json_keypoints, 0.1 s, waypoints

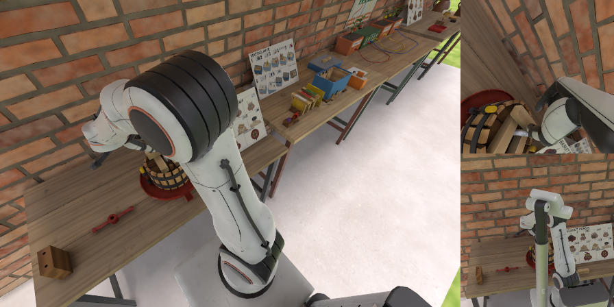R 635 36 256, 0 -49 -87, 100 -1 0, 19, tips 22 38 176, 22 95 178, 9 62 98, -14 58 89, -30 56 83. Base. Camera 1 110 862, 50 -39 -77, -62 -79 0
{"arm": {"points": [635.2, 94.9, 360.5, 615.3, 36.6, 255.7, 654.4, 36.2, 255.8], "thumb": [21.8, 38.2, 176.4], "index": [21.8, 95.3, 177.7], "middle": [8.9, 61.8, 97.9], "ring": [-13.9, 57.5, 89.1], "little": [-30.4, 55.6, 82.8]}, "base": [0.0, 0.0, 0.000]}

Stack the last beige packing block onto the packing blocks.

{"arm": {"points": [635.2, 96.2, 365.5, 615.8, 37.5, 260.8, 654.8, 37.1, 261.1], "thumb": [21.7, 38.3, 176.5], "index": [21.7, 94.2, 177.5], "middle": [8.8, 62.1, 99.6], "ring": [-14.0, 58.0, 90.0], "little": [-30.0, 55.7, 83.5]}, "base": [0.7, 0.0, 0.000]}
